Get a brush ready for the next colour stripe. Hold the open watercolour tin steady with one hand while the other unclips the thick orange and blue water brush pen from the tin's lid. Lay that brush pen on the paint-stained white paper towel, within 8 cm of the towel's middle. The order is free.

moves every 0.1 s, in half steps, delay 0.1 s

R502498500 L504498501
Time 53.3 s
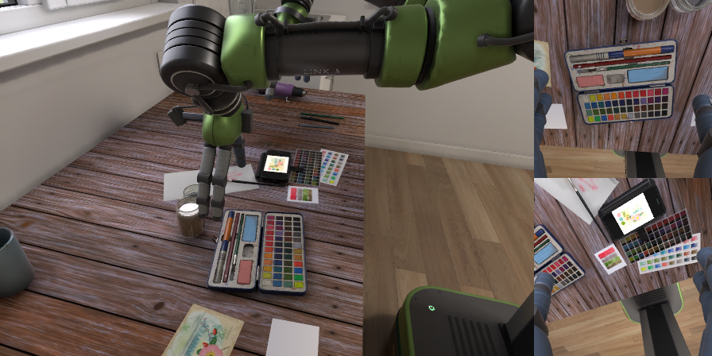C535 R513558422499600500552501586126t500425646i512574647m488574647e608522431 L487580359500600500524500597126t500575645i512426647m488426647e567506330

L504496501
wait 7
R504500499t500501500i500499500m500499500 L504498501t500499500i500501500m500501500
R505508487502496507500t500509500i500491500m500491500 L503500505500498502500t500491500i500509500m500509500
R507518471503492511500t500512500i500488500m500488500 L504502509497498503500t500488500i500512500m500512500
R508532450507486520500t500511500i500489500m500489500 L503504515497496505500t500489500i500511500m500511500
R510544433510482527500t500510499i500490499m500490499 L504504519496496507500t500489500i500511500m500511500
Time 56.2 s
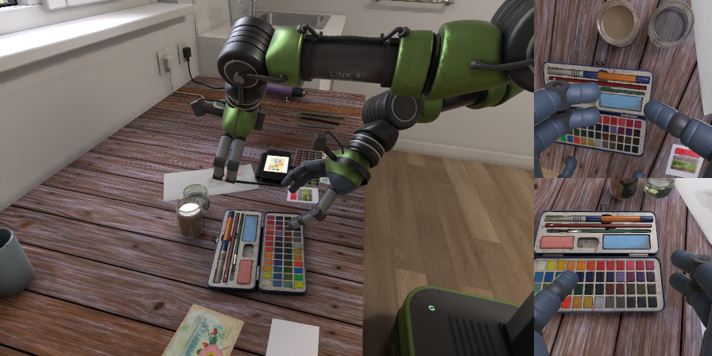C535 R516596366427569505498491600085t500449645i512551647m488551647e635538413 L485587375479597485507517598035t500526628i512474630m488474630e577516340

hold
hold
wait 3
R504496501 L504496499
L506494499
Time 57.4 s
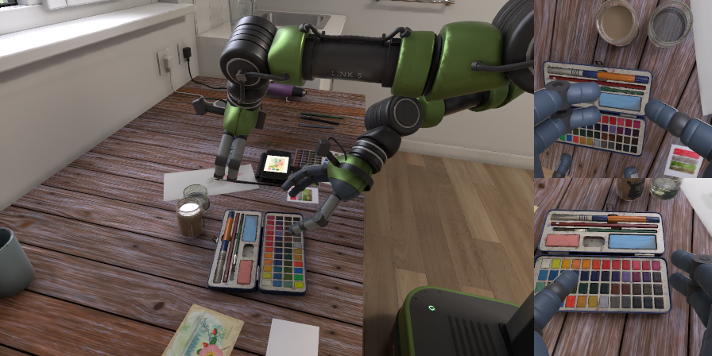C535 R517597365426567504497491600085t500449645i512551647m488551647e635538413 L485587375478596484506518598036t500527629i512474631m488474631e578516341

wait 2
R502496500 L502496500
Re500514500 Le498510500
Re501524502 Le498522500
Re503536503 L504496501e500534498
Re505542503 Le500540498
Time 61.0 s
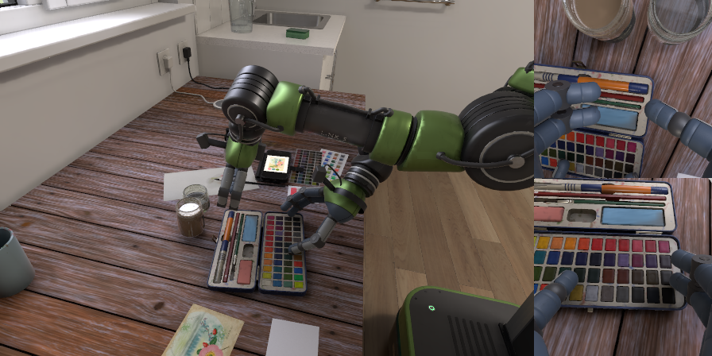C535 R517611366426567503496492600085t500449645i512551647m488551647e638569414 L485604376479596484505518598036t500527629i512474631m488474631e579547341

R505530503m500499500
hold
Rt500499501 L498504500500500500500
Rt500498501
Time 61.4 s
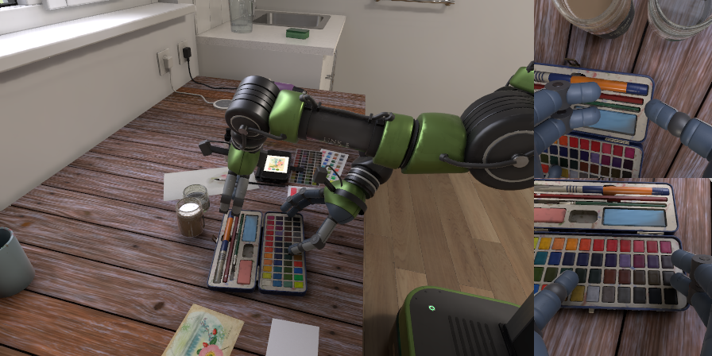C535 R517611366425566502496492600085t500449645i512551647m488552646e638569414 L486607376479596484504517598036t500527629i512474631m488474631e579547341

Rm500498501
hold
Rm500498501 L498508500
L496516499
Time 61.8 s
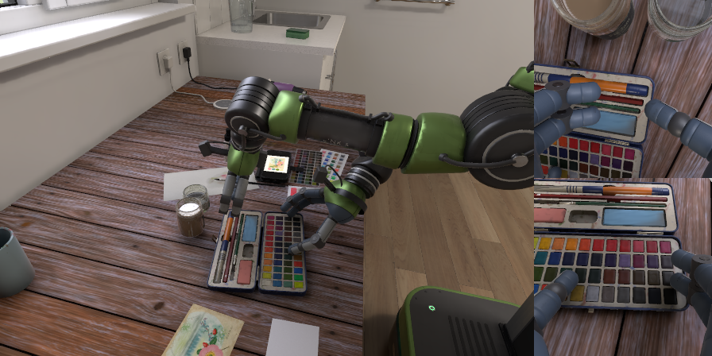C535 R517611366425566502496492600085t500449646i512551647m488551646e638569414 L486607376478596484505517598036t500527629i512474631m488474631e579547341

Rm500498501 L496526499
L496530499
Rm500497501 L496530501
L498526500
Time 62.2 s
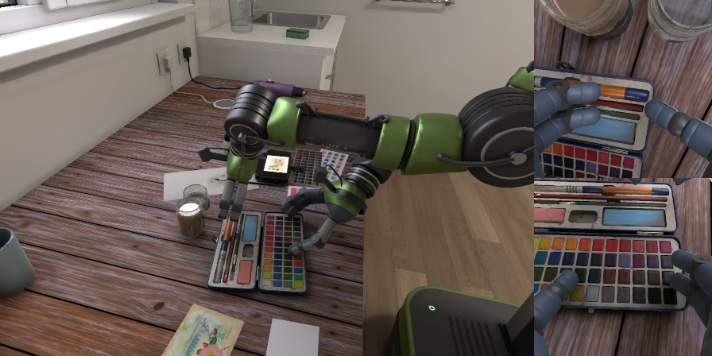C535 R517611366425566502496492600085t500449646i512551647m488551647e638569414 L485611376479596484505517598036t500527629i512474631m488474631e578546341

Rt500498500 L498518500
L499510498
L498504493
L499502487
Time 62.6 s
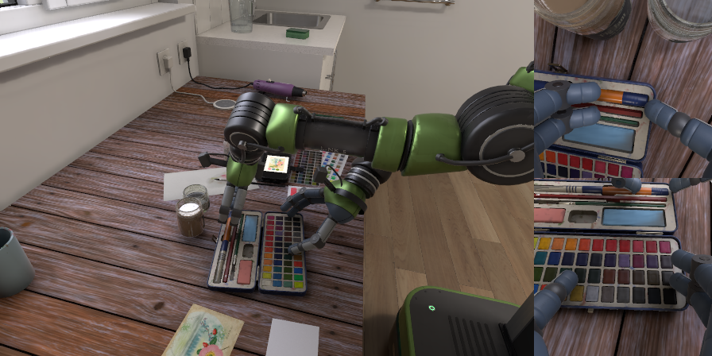C535 R517611366425566502496492600086t500449645i512551647m488551647e638569414 L485614376478596484505517598036t500526629i512474631m488474631e577545341

L499502485t500501501
L500502484
L499500485
Rt500498501 L500498490
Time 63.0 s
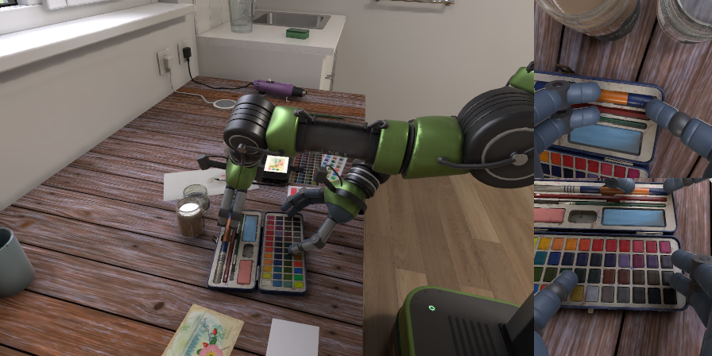C535 R517611366425566502496492600086t500449645i512551647m488551647e638569414 L485614374478596484505517598037t500528630i512474631m488474631e578546340

L499494494
L499490494t500498499
Rm500497500 L499486496
Rt500498500 L499484496
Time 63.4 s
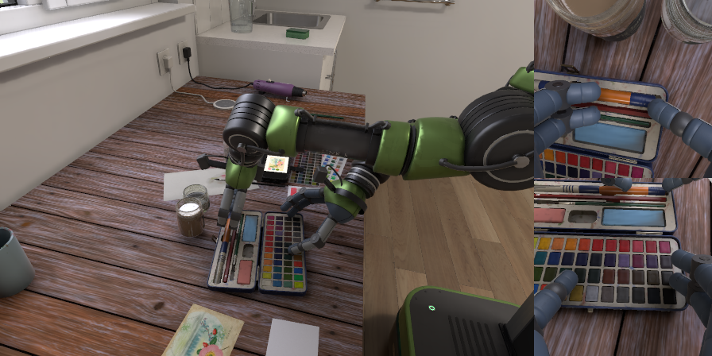C535 R517611366425566502496492600086t500448646i512551647m488551647e638569414 L485613373478596484505517598039t500529630i512474631m488474631e578546340

L499484496t500496498
L501486496
Rm500497501 L503490495509502496500
L506498493518504492500t500495499
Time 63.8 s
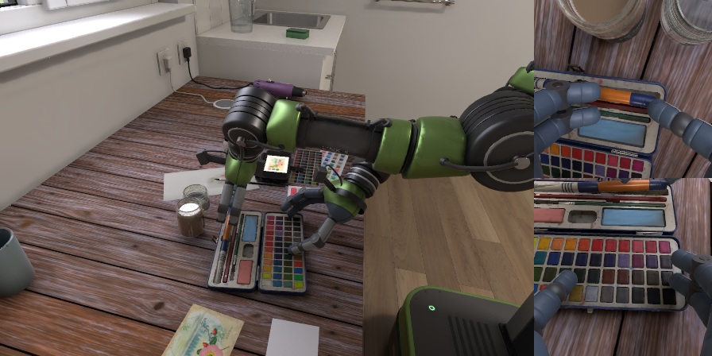C535 R517611366425566502496492600086t500448646i512551647m488550646e638569414 L485610373479597485505517599038t500529630i512474631m488474631e578547339

L508502492526508488500t500495499
L511506490529508484500
L510508492530510485500
L511508490530510485500t500495498
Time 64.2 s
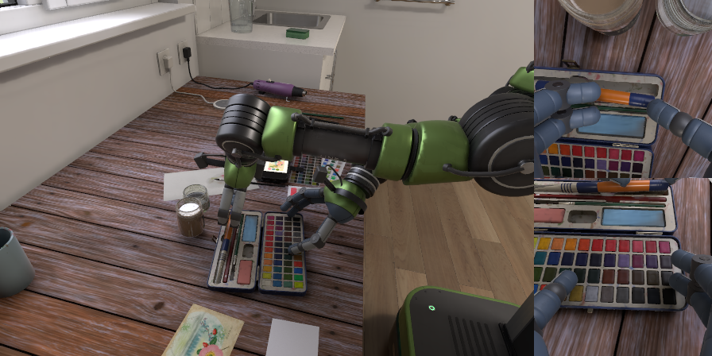C535 R517611366425566502496492600086t500448646i512551647m488550646e638569414 L487610373485599499509503600038t500529630i512474631m488474631e577546336

L510510492530510485500t500494498
L511508490529512484500
Rm500497501 L516506492522514487500
L521504491513518491500t500494498
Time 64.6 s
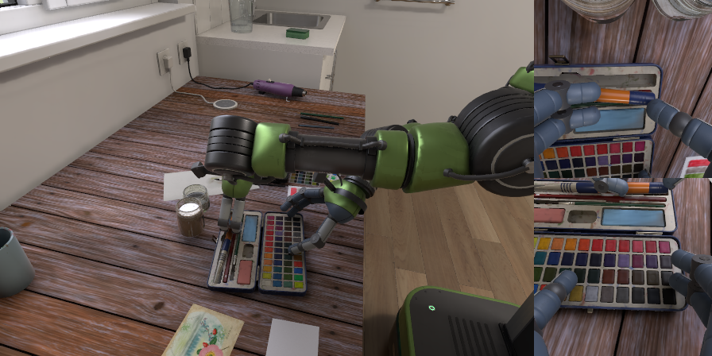C535 R517611366425566502496492600086t500448646i512551647m488550646e638569414 L488611373493599514515487598038t500528630i512474630m488474631e573543332

Rt500499500 L527504490505520495500
L531506491501522496500
L531508489498524500500t500493497
L531508489494524501500
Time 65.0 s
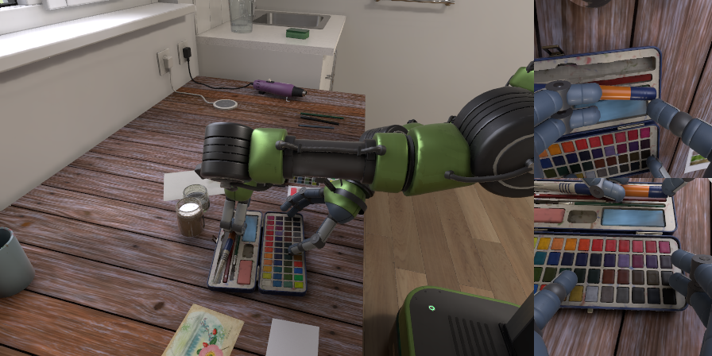C535 R517611366425566502496492600086t500448645i512551647m488551647e638569414 L493612371497599516525485596033t500524628i512474630m488474631e573544331

L525502492491522502500t500501501
L524504495489518503500t500504502
L517506496489514502500t500505502
L513506499491510502500
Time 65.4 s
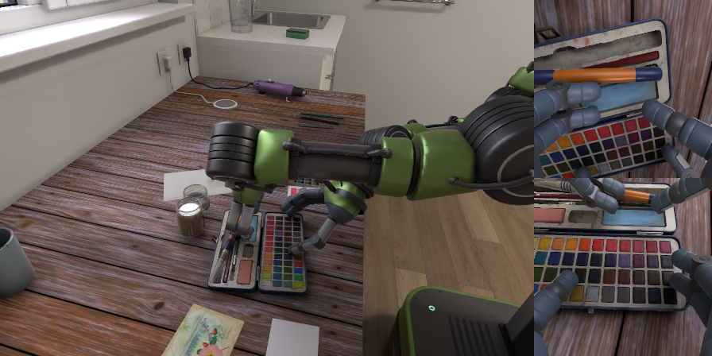C535 R517611366425566502496492600085t500449645i512551647m488551647e638569414 L496612370497599512535490593035t500526629i512474631m488474631e576546332

L507504504
Rt500498501 L506502508
L505494512
L503486511
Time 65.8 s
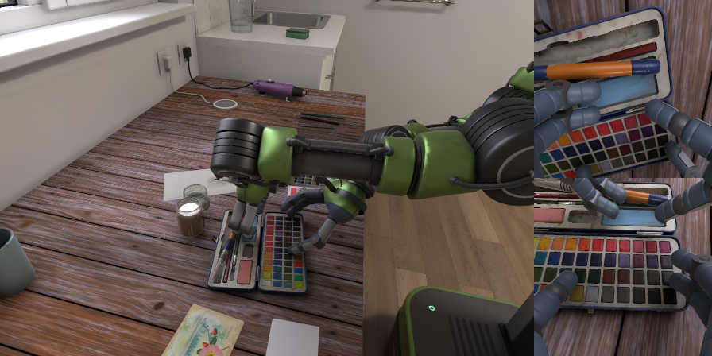C535 R517611366425566502496492600086t500448645i512551647m488551647e638569414 L498612371496599509538493592036t500527630i512474631m488474631e577547333

L502468509
L501456504
L501460502
hold
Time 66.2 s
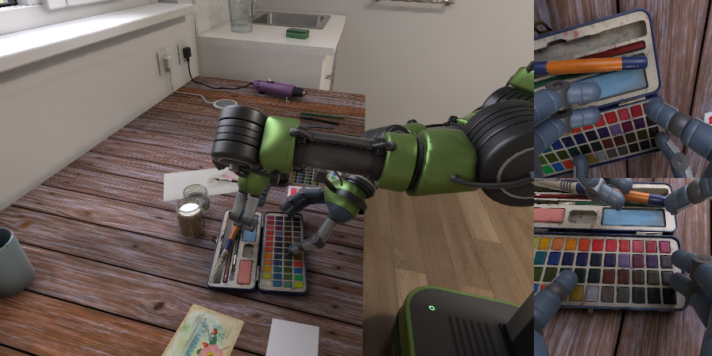C535 R517611366425566502496492600086t500448646i512551647m488551647e638569414 L498607372496599509538493592036t500527630i512474631m488474631e577548333

hold
hold
hold
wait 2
L498502500
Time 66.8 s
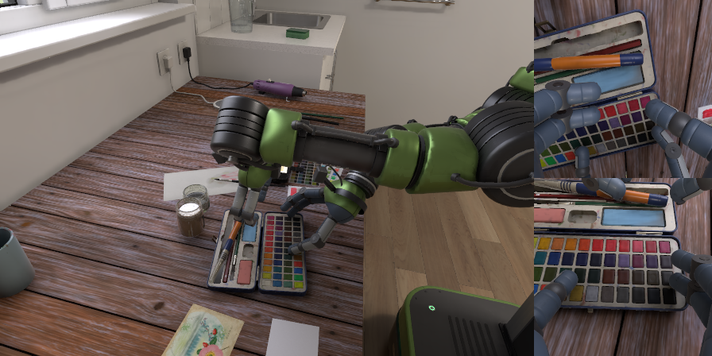C535 R517611366425566502496492600086t500448646i512551647m488551647e638569414 L498606372496599509538493592036t500527630i512474631m488474631e578548333

Rm500496501 L496504499
hold
Rt500498500 L496502499
hold
hold
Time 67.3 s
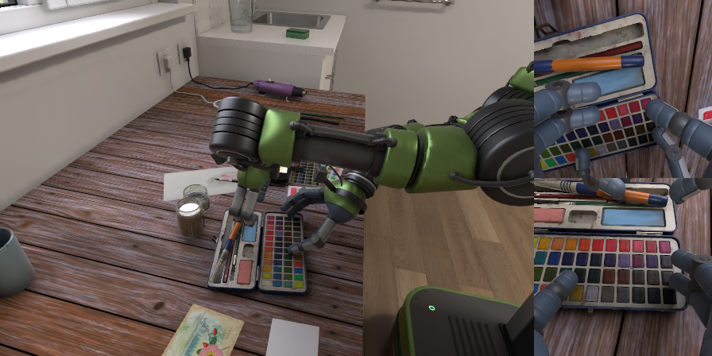C535 R517611366425566502496492600086t500448646i512551647m488551647e638569414 L497606372496599509538493592036t500527630i512474631m488474631e577547333

hold
Lt500497503i500504502m500504502
hold
Lt500496503
Lt500496503i500504502m500504502
Lt500496503i500504502m500504502
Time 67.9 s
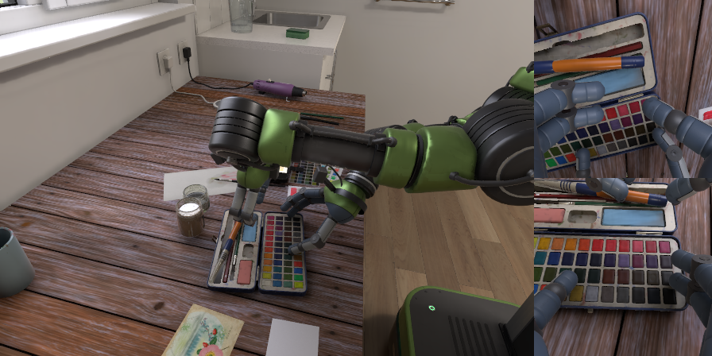C535 R517611366425566502496492600086t500448645i512551647m488551647e638569414 L497606372496599509538493592030t500524633i512478633m488477633e577547333

Lt500496503
Lt500496503i500504502m500504502
Rt500499500 Lt500496502i500504501m500504501
Lt500497502i500504501m500504501
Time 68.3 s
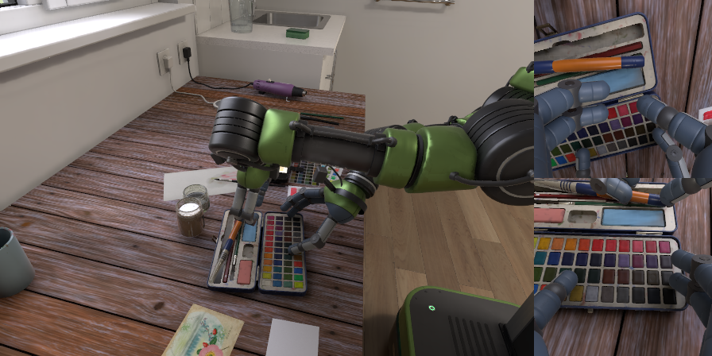C535 R517611366425566502496492600086t500448645i512551647m488551647e638569414 L497606372496599509538493592021t500519637i512482635m488481635e577547333

Lt500500503i500504501m500504501
hold
Lt500503503i500501502m500501502
Lt500503503i500499502
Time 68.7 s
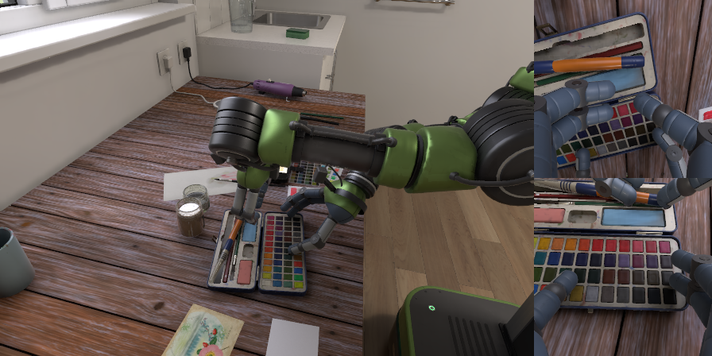C535 R517611366425566502496492600086t500448645i512551647m488551647e638569414 L497606372496599509538493592018t500520640i512485637m488485637e577547333

Lt500504503m500499502
L500500500500498500500t500504503i500498502m500498502
L499500498500490500500t500504503i500498502m500498502
L495500495500478500500t500504503i500498502m500498502
L492500490500464498500t500503502i500498502m500498502
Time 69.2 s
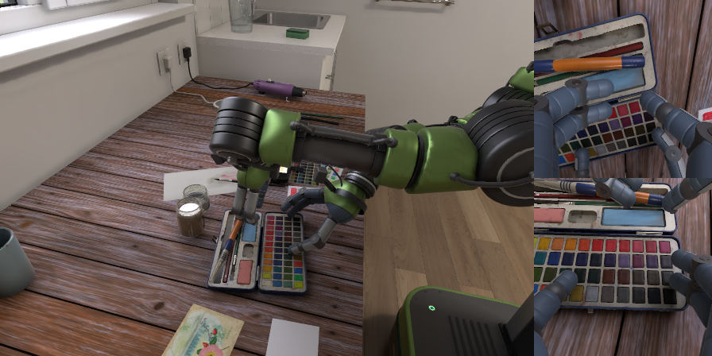C535 R517611366425566502496492600086t500448645i512551647m488551647e638569414 L497606372496600509534493594026t500525645i512483640m488483640e578548333

L490498489500454498500i500498502m500498502
L489498487501450496500i500498502m500498502
L489498487500448498500i500498502m500498502
Rt500498501m500496500 L489496487500446498500i500498502m500498502
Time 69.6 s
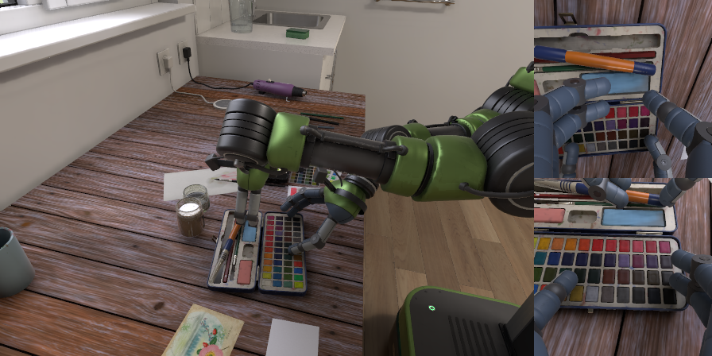C535 R517611366425566502496492600086t500448645i512551647m488551647e638569414 L496606370495600508510492599030t500527646i512480642m488480642e581551332

L489496487500444498500i500498502m500497502
L489496487500444498500i500498502m500497502
L489498487500446498500i500497502m500497502
L489498487501446496500i500497502m500497502
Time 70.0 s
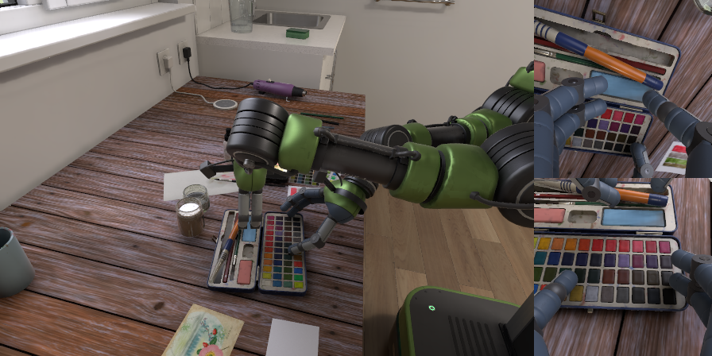C535 R517611366425566502496492600086t500448646i512551647m488551646e638569414 L494605368495600507484492598033t500527646i512478644m488478644e584554331

Rm500496501 L489498487501446496500i500497502m500497502
L489498487500446498500
Rt500499500 L488496489500446498500
L488496489500446498500i500499500
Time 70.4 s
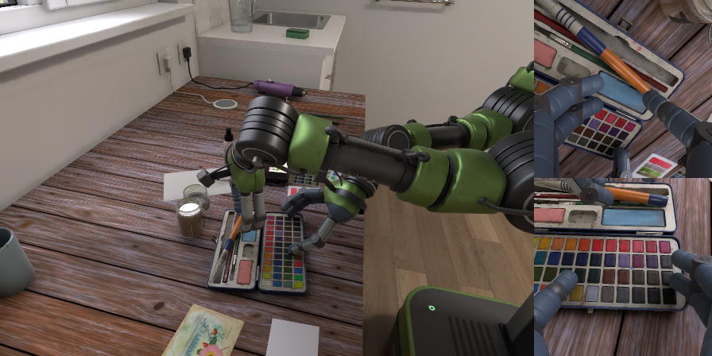C535 R517611366425566502496492600086t500448646i512551647m488551646e638569414 L492604366495600505454493588036t500527646i512474647m488474647e588557331

L489496487500444498500
L489498487500444498500
L487498487500444498500
L486498488500446498500
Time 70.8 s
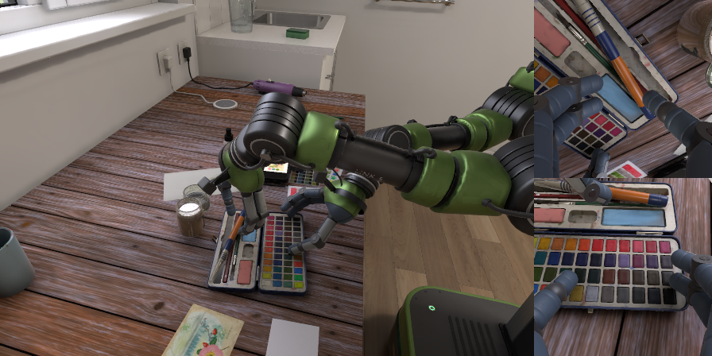C535 R517611366425566502496492600086t500448645i512551647m488551646e638569414 L491604364495600504432493573036t500527646i512474646m488474647e589558331

L486496488500446498500
L490496489500452498500
L490498489499458498500
Rm500495501 L494500492499472498500
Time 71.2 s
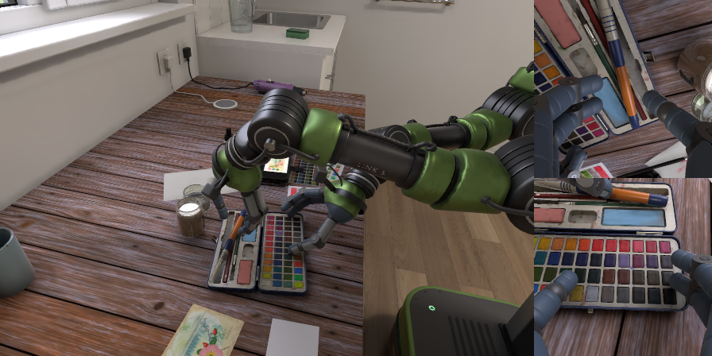C535 R517611366425566502496492600086t500448645i512551647m488551646e638569414 L489603362495600503413494550036t500527646i512474646m488474647e590558332

hold
L498500500500494500500
hold
Rt500499501
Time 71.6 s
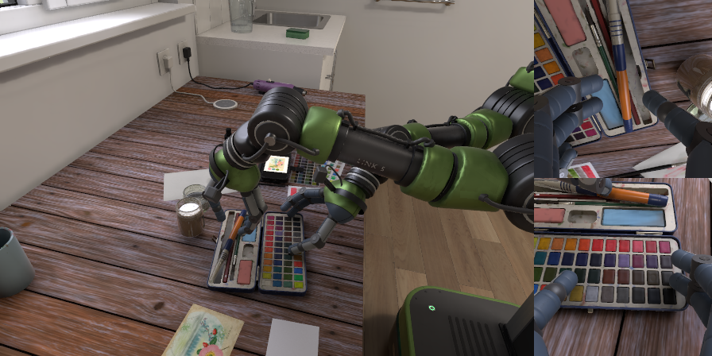C535 R517611366425566502496492600086t500448645i512551647m488551646e638569414 L488603362495600502410495544036t500527646i512474646m488474647e590558333

hold
L500502500
L500512502
Rm500495501 L499524506
L498536508
L498540508
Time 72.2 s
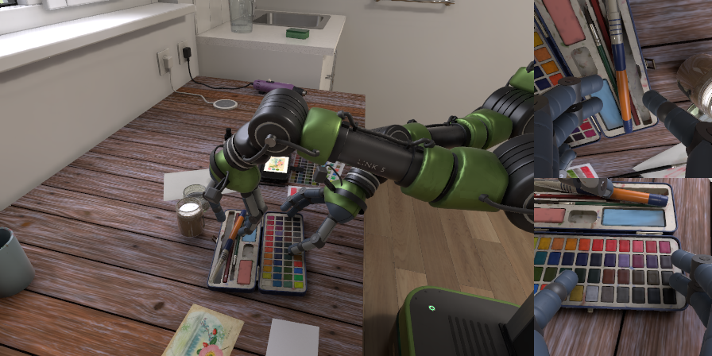C535 R517611366425566502496492600086t500448646i512551647m488551647e638569414 L488605362495600502410495544036t500527646i512474646m488474647e590558333

L499538504
Rt500499500 L500530502
L500520500
hold
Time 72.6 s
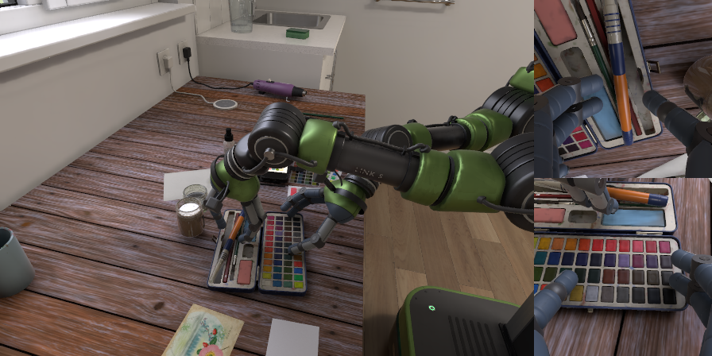C535 R517611366425566502496492600086t500448646i512551647m488551647e638569414 L488610363495600502410495544036t500527646i512474646m488474647e590558333

hold
hold
Lt500492500m500505501
Li500502500m500509498
Lt500492500i500504501m500509498
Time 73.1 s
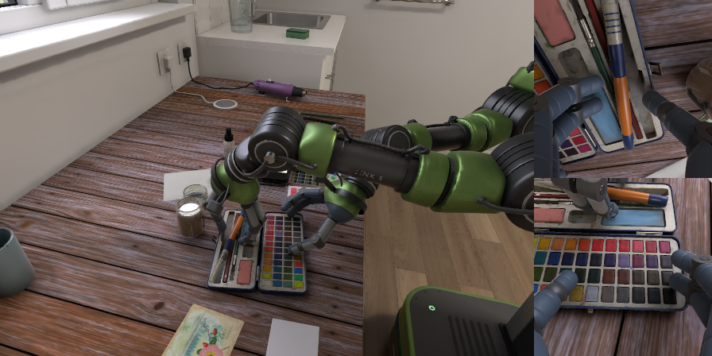C535 R517611366425566502496492600086t500448646i512551647m488551647e638569414 L488611363495600502410495544032t500524646i512474646m488476647e590558333

Lt500492499m500509497
Lt500491499m500508498
Lt500491499m500507499
Lt500491498m500507499
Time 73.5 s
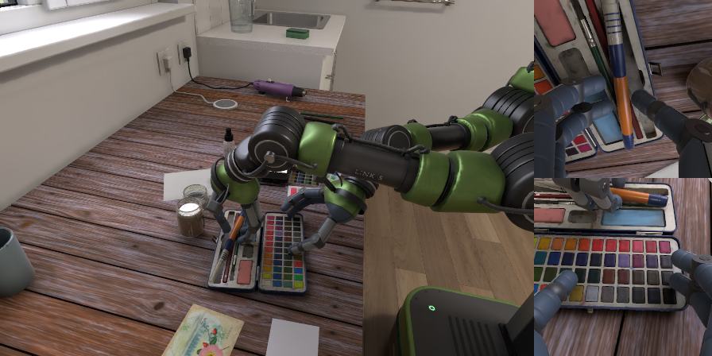C535 R517611366425566502496492600086t500448646i512551647m488551647e638569414 L488611363495600502410495544015t500513645i512476647m488487644e590558333

Lt500491497m500507498
Lt500490496m500507497
Rt500499500 Lt500489496
Lt500489496m500507498
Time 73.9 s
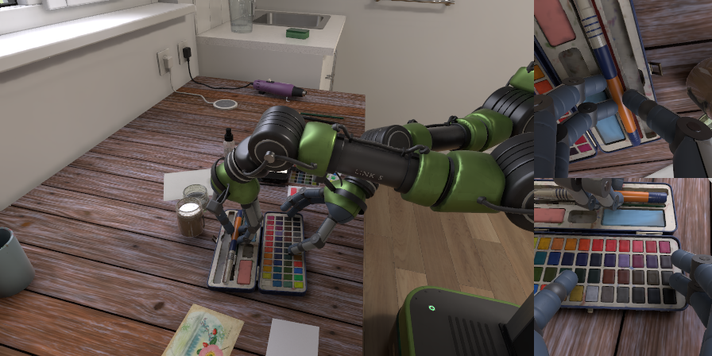C535 R517611366425566502496492600086t500448646i512551647m488551647e638569414 L488611363495600502410495544008t500507644i512477647m488489644e590558333

Lt500489495
Lt500488494m500508497
Lt500488493m500510496
L500502500
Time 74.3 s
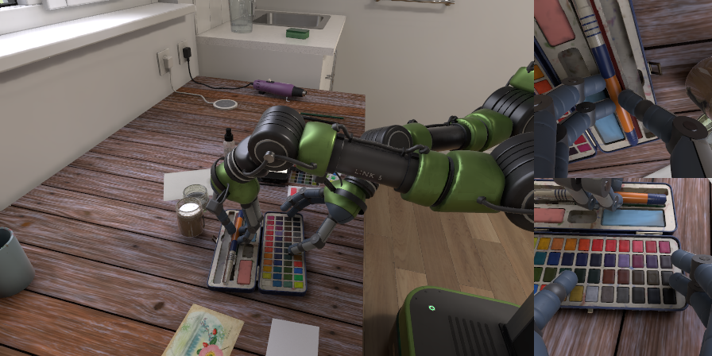C535 R517611366425566502496492600086t500448645i512551647m488551647e638569414 L488611363495600502410495544006t500504643i512476647m488486646e590558333

L500494500
R504528501 L500480500
R504522501 L500456500
R504514501 L498432500t500499501
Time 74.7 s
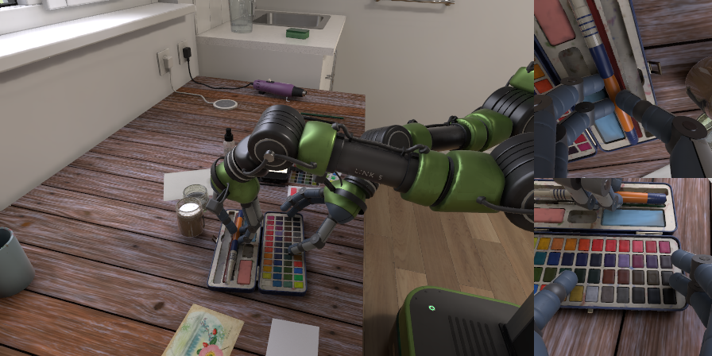C535 R517611366425566502496492600086t500448645i512551647m488551647e638569414 L488610363495600502410495544005t500502641i512475648m488485646e590558333

R504506501 L498412500500502500500i500504500
R506498501 L500400500500504502500t500499501
R506488501 L502402500503514505500t500497500
R504478501t500500501 L501410506504524509500t500496498
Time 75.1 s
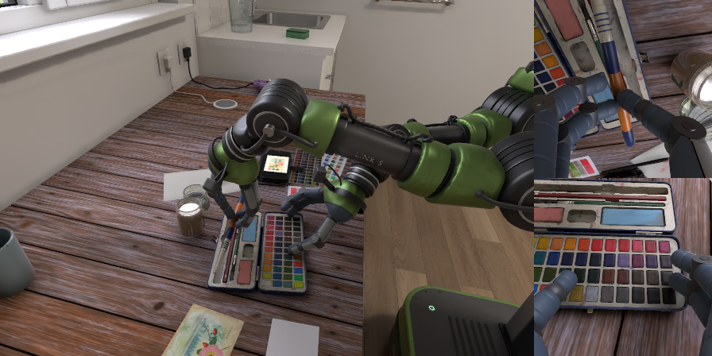C535 R517611366426567502496492600086t500448645i512551647m488550647e638569414 L487599363495600502411495545002t500503643i512478648m488491644e589557333

R504460499m500499500 L498420518507536512500t500499499
R504444501t500501500m500503499 L491428537507544514500
R507430512m500504499 L484444556508548516500
R513422532 L477460571508550516500
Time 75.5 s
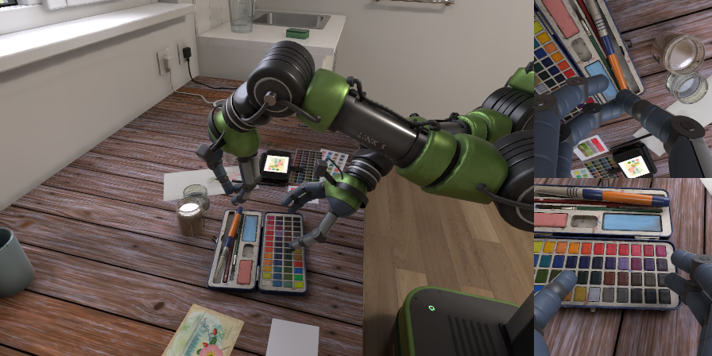C535 R517605366426567503496491600084t500448646i512551647m488548647e638569414 L487585366490599507421487560000t500503643i512479648m488494643e587556333

R523432565 L474478582510550517500
R537450595 L473490586510550517500
R545470618 L472496588510550519500
R549478627 L471498588510550519500
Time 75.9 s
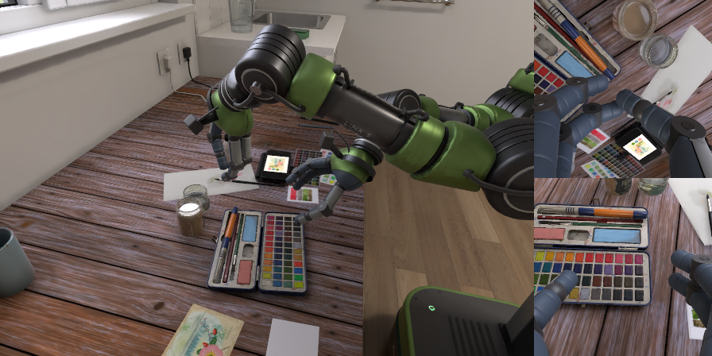C535 R521596375426567503496491600085t500448646i512551647m488550647e644571419 L482581379484598516441478578000t500503643i512479648m488494643e582552336

R546484622 L471498588510550519500
R543486609 L471498588510548519500
R536490591 L471498588510548519500
R530492571 L471498584510548517500
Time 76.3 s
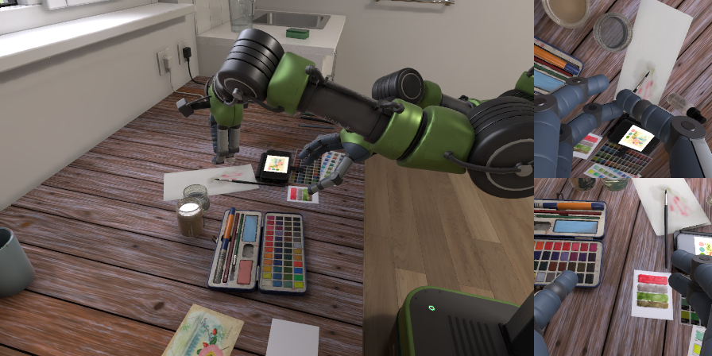C535 R528593394426567502495491600085t500448646i512551647m488550647e653574424 L478581392480595525466470589000t500503643i512479648m488494643e576545339

R519496548 L476498574509544514500
L481498563507536512500
L488498542506524510500
R503498503
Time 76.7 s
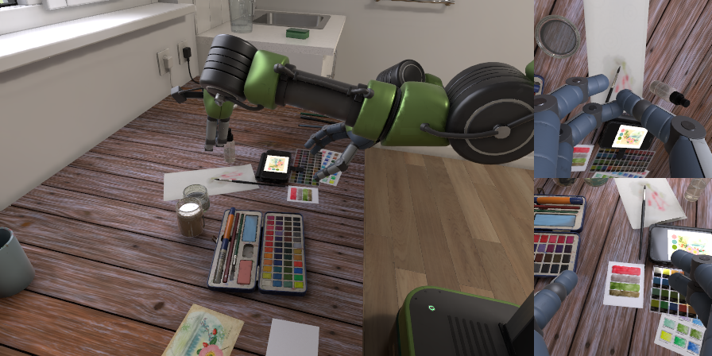C535 R531593401426567503496491600085t500448646i512551647m488550647e655574426 L474581404480592533489464593000t500503643i512479648m488494643e569535343

hold
hold
hold
hold
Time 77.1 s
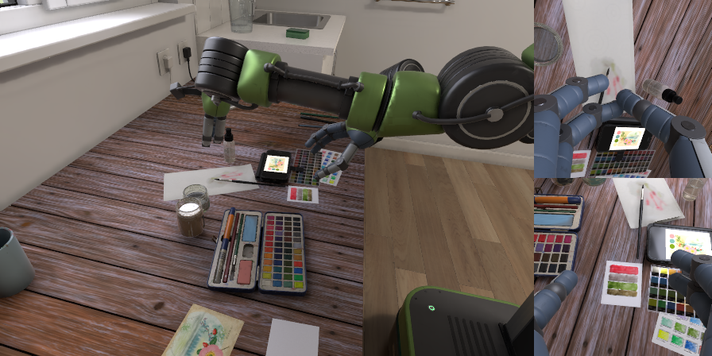C535 R531593401426567503496491600085t500448646i512551647m488550647e656574426 L473581406480591535493462592000t500503643i512479648m488494643e569534344

hold
hold
L504498499
L506496499
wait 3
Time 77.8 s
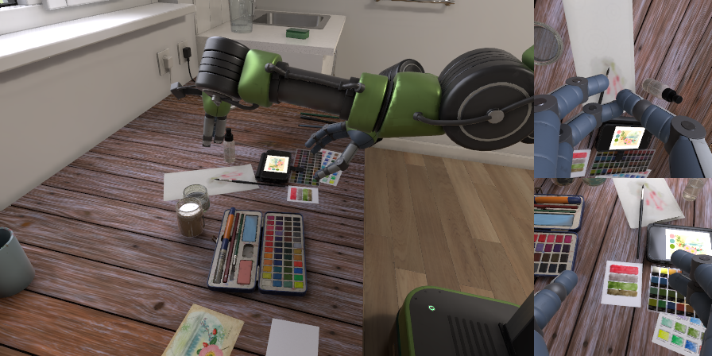C535 R531592401426567503496491600085t500448646i512551647m488550647e656574426 L474581406480591535493462592000t500503643i512479648m488494643e569535344

hold
Lt500508501i500496499m500493503
hold
Lt500508501i500496499m500493503
Lt500509502m500496502
Lt500508502
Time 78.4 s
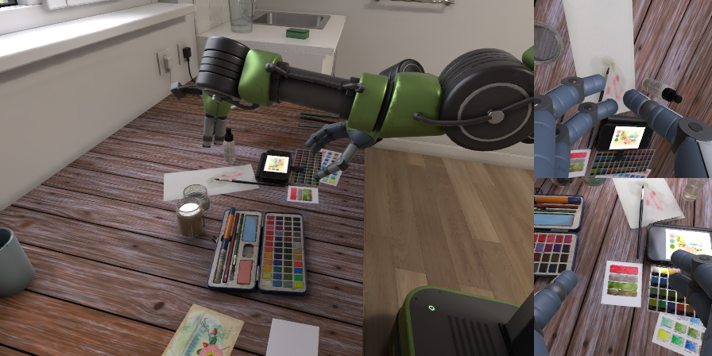C535 R531592401426567503496491600085t500448646i512551647m488550647e656574426 L474581406480591535493463592013t500511644i512475647m488487646e569535343

Li500499500
hold
Lt500501500m500499500
hold
hold
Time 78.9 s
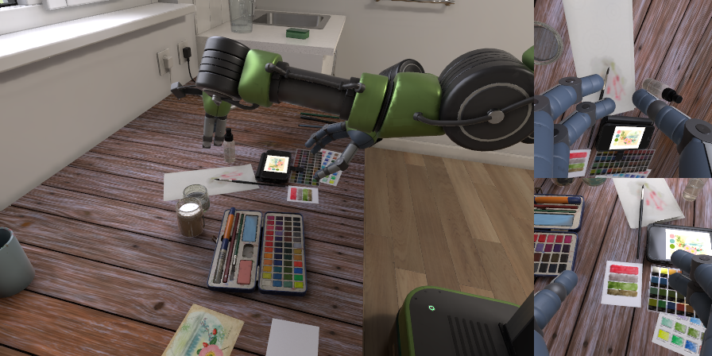C535 R531593401426567503496491600085t500448646i512551647m488550647e656574426 L474581406480591535493463592021t500518646i512474647m488485646e569535343

R497500487 L507502487497492497500
R490502473 L512504476493482494500
R483504451 L520508462490470491500
R477506435 L524510452488462489500
R471508415 L528512445486456488500
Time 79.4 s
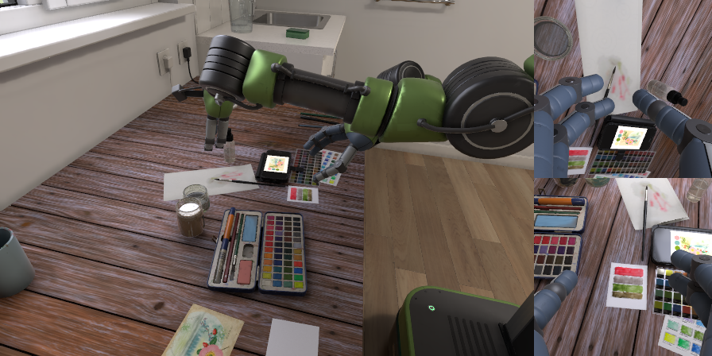C535 R529593397426567503496491600085t500448646i512551647m488550647e653574424 L475582402479593530483466593021t500518646i512474647m488485646e573540342

R464510401 L528512443487454487500
R461512388 L529512441487452487500
R458516383 L527512441487452487500
R463530390 L527514441487452487500
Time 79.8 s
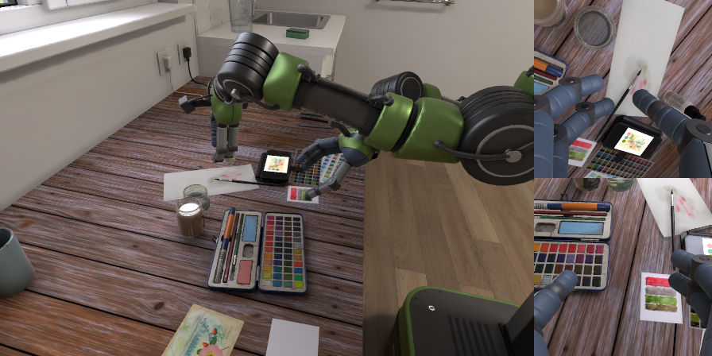C535 R523595382426567503496491600085t500448646i512551647m488550647e645572420 L479584393480596519459475588021t500518646i512474647m488485646e580548341

R468546404 L526516443485452486500
R480562431 L526520445485452486500
R488568458 L525524446484452488500
R495562480 L522532452484452488500
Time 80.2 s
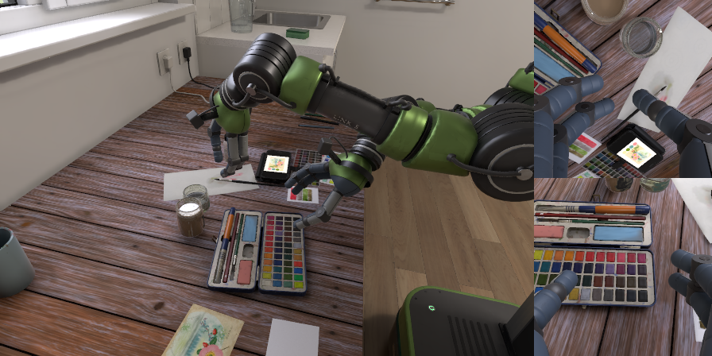C535 R518602368426567503496491599085t500448646i512551647m488550647e639569415 L482587384484599507437485576021t500518646i512474647m488485646e584552340

R500552492 L520542460485454486500
R502540499 L516546469485456486500
R502536500 L511550478486458488500
R502534500 L508554485490468491500
